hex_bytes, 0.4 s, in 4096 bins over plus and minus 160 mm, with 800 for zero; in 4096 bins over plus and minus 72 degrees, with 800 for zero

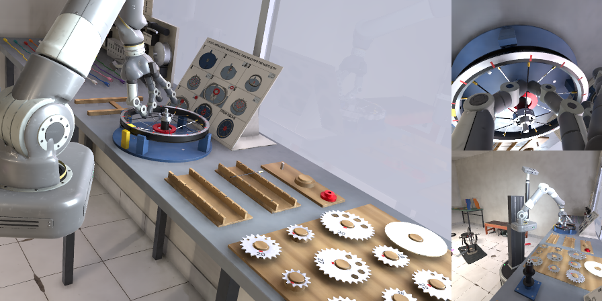R -175 471 1394, 26 96 4, 48 -17 86, 0, tips 0 -11 176, 30 106 171, 0 10 178, -30 105 171. Base. Camera 552, 6 38 92, 99 -15 0

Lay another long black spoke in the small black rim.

800800800800800800F4F8007B980A8008167F280086181280081A7F3800800800
